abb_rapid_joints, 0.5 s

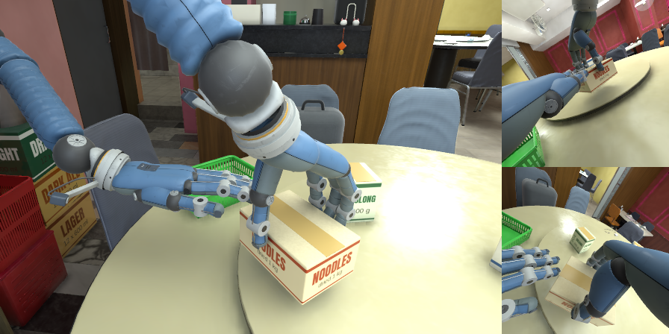R joints 132 -10 -32 113 -62 30 78, 684 -455 170, 1 5 -100, 97 -25 -1, 122, tips 27 5 198, 36 154 201, 7 153 199, -22 153 194. L joints 88 8 61 98 -2 34 -69, 625 -261 68, 21 -41 -89, -62 65 -44, 46, tips 92 -165 119, 46 -229 150, 8 -245 162, -31 -231 155. Torso joints 253. Camera 275 -702 515, 69 58 -44, 64 -77 0
T_ROB_R: MoveAbsJ [131.9,-10.4,-32.1,112.7,-61.5,30.4,78.1], vmax, fine, tool0;
T_ROB_R: g_MoveTo 122.1;
T_ROB_R: Set_thumb [26.7,5.5,198.5];
T_ROB_R: Set_index [36.4,153.9,201.2];
T_ROB_R: Set_middle [6.7,153.2,199.4];
T_ROB_R: Set_ring [-22.5,153.1,194.0];
T_ROB_L: MoveAbsJ [88.3,8.5,60.8,98.1,-2.0,34.5,-69.2], vmax, fine, tool0;
T_ROB_L: g_MoveTo 45.9;
T_ROB_L: Set_thumb [92.4,-165.1,119.0];
T_ROB_L: Set_index [46.4,-229.1,150.5];
T_ROB_L: Set_middle [7.9,-244.8,162.4];
T_ROB_L: Set_ring [-31.0,-230.9,155.3];
Set_torso [252.9];

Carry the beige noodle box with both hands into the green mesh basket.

T_ROB_R: MoveAbsJ [133.3,-10.7,-28.5,107.8,-73.2,36.0,75.8], vmax, fine, tool0;
T_ROB_R: g_MoveTo 107.4;
T_ROB_R: Set_thumb [26.2,26.8,198.5];
T_ROB_R: Set_index [36.9,146.5,202.5];
T_ROB_R: Set_middle [7.1,143.7,199.5];
T_ROB_R: Set_ring [-22.0,148.9,194.5];
T_ROB_L: MoveAbsJ [89.4,11.3,60.6,109.8,2.6,53.5,-68.1], vmax, fine, tool0;
T_ROB_L: Set_thumb [91.6,-165.5,119.0];
T_ROB_L: Set_index [49.6,-230.4,150.1];
T_ROB_L: Set_middle [7.9,-244.7,162.5];
T_ROB_L: Set_ring [-30.7,-230.7,155.2];
